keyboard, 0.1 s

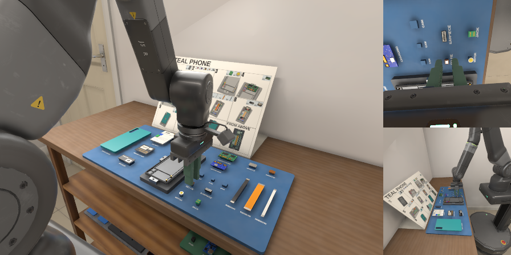R 5 348 440, 0 100 0, -56 0 -83, 17. Camera 384, 0 43 90, 100 -1 0

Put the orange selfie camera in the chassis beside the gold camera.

> f2
